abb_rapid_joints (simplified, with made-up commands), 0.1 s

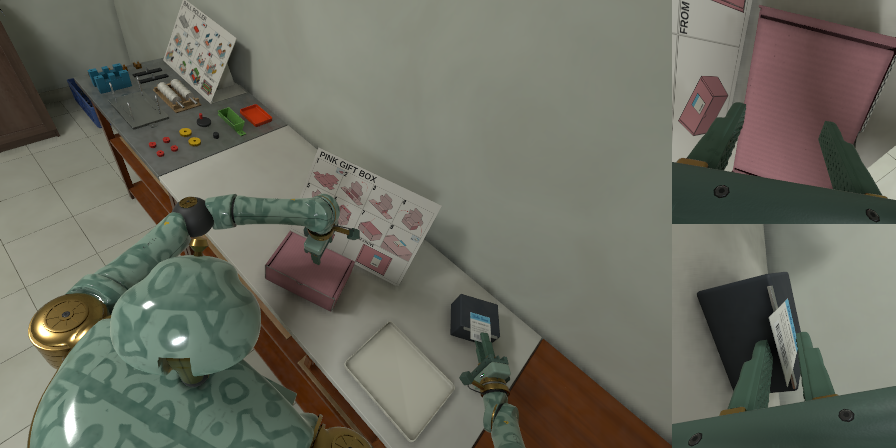R joints 68 78 -96 74 -113 -43 131, 588 -530 77, 95 29 -14, 14 2 99, 23. L joints 95 7 -77 78 106 -111 13, 584 -19 159, 24 -8 -97, -97 1 -24, 66. Torso joints 246. Base. Camera 9 -158 981, 63 13 -76, 39 -90 17
T_ROB_R: MoveAbsJ [68.1,77.7,-96.1,73.6,-112.6,-43.5,131.5], v10, fine, tool0;
T_ROB_R: g_MoveTo 23.0;
T_ROB_L: MoveAbsJ [95.5,7.2,-77.4,77.8,106.0,-110.9,13.2], v10, fine, tool0;
T_ROB_L: g_MoveTo 65.6;
Set_torso [245.8];
Set_base [0.0,0.0,0.0];

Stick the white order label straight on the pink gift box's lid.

T_ROB_R: MoveAbsJ [68.2,77.6,-96.2,73.4,-112.8,-43.4,131.7], v10, fine, tool0;
T_ROB_R: g_MoveTo 20.0;
T_ROB_L: MoveAbsJ [95.5,7.1,-77.6,78.1,105.7,-111.0,13.4], v20, fine, tool0;
T_ROB_L: g_MoveTo 62.6;
